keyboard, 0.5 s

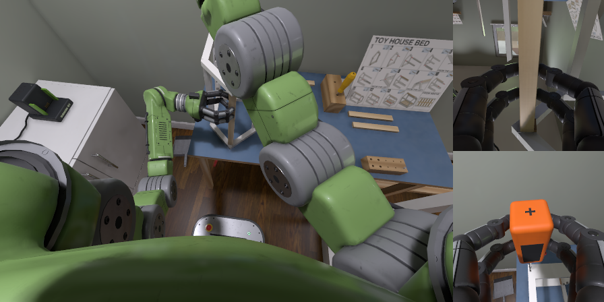R -47 123 675, 16 46 87, 98 -2 -18, 35, tips 19 -24 144, 18 27 146, -18 28 146, -18 -22 144. L 16 477 388, 99 0 -14, 14 0 99, 15, tips 19 15 144, 18 -16 146, -18 -16 146, -18 15 144. Base. Camera 732, 0 90 44, 100 0 0

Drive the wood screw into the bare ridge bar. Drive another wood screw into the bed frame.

R> f20 q1 x15 L> x15 index 1 0 -1 middle 1 0 -1 ring 0 1 1
